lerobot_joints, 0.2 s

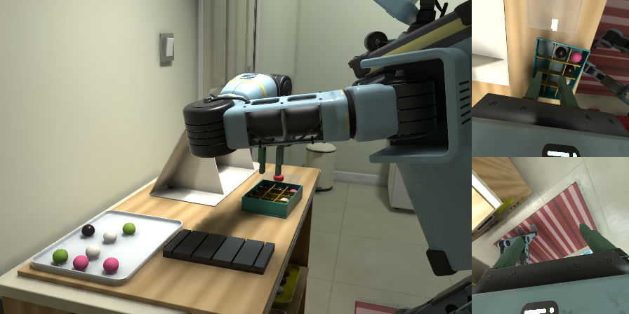R joints 148 83 -102 112 -81 104 -150, 402 -460 215, -1 -1 -100, 0 -100 1, 110. L joints 107 34 -79 119 84 -98 8, 421 116 100, 0 -1 -100, -96 -26 0, 32. Torso joints 386. Base. Camera -160 991 423, 60 -75 -27, -78 -63 2
{"right_j1.pos": 147.6, "right_j2.pos": 83.4, "right_j3.pos": -102.4, "right_j4.pos": 112.2, "right_j5.pos": -80.6, "right_j6.pos": 104.4, "right_j7.pos": -150.4, "right_grip.pos": 100, "left_j1.pos": 107.1, "left_j2.pos": 34.5, "left_j3.pos": -78.7, "left_j4.pos": 118.9, "left_j5.pos": 84.0, "left_j6.pos": -98.3, "left_j7.pos": 8.3, "left_grip.pos": 29, "t1.pos": 386.1, "forward.pos": 0.0, "left.pos": 0.0, "turn_left.pos": 0.0}

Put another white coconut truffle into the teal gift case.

{"right_j1.pos": 147.7, "right_j2.pos": 83.4, "right_j3.pos": -102.4, "right_j4.pos": 112.2, "right_j5.pos": -80.7, "right_j6.pos": 104.5, "right_j7.pos": -150.4, "right_grip.pos": 100, "left_j1.pos": 106.2, "left_j2.pos": 43.0, "left_j3.pos": -77.2, "left_j4.pos": 120.5, "left_j5.pos": 84.4, "left_j6.pos": -98.0, "left_j7.pos": 1.4, "left_grip.pos": 29, "t1.pos": 386.1, "forward.pos": 0.0, "left.pos": 0.0, "turn_left.pos": 0.0}
